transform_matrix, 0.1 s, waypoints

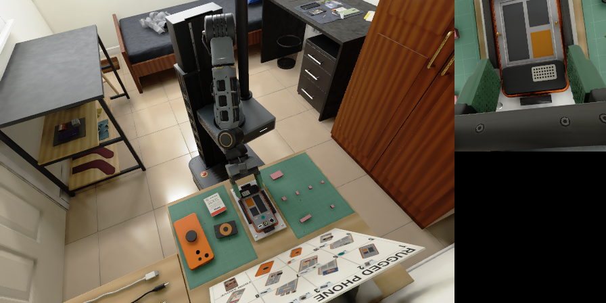R 481 -167 37, 72 -11 -69, -14 -99 0, 74. Base. Camera 825 -391 749, -58 27 -77, 51 86 -8
matrix: 0.682 -0.144 0.717 0.481 -0.099 -0.990 -0.105 -0.167 0.725 0.001 -0.689 0.037; gripper: 0.074
base: 0.000 0.000 0.000

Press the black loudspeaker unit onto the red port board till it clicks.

matrix: 0.686 -0.141 0.714 0.480 -0.098 -0.990 -0.101 -0.167 0.721 -0.001 -0.693 0.038
